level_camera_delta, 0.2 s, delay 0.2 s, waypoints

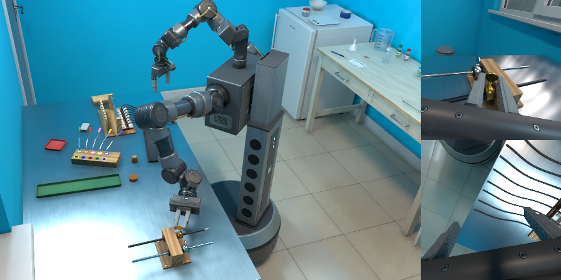R -204 1069 2061, 0 100 0, -47 0 -88, 110. L -51 1135 1117, -14 18 -97, -99 1 14, 21. Base. Camera 2009, 3 56 83, 100 -5 0

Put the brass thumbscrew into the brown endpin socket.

R500500500 L500501501501499500517 B500500500
